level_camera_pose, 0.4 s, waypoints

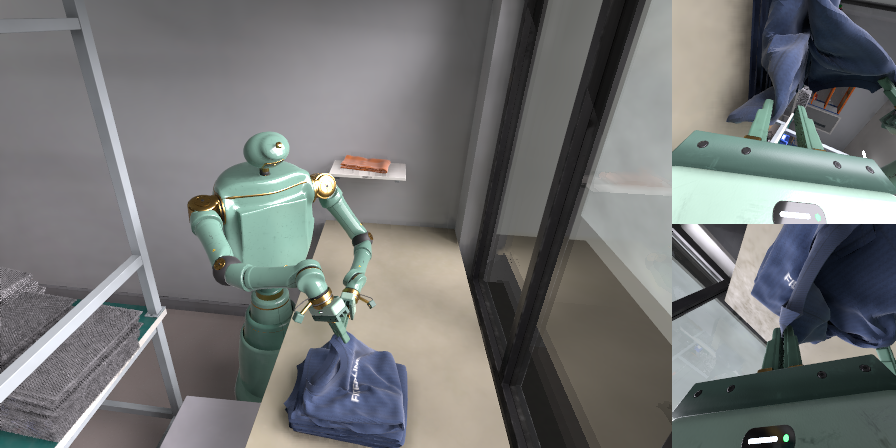R 27 813 846, 46 85 -23, -63 50 59, 3. L 24 977 1056, -25 35 -90, -9 -94 -34, 31. Base. Camera 1877, 0 47 88, 100 -1 0
R507703461546585477437550559003 L506744514475535410491406466031 B500500500

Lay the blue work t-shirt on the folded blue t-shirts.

R507703461547585477437550559000 L507745523476541412490409460043
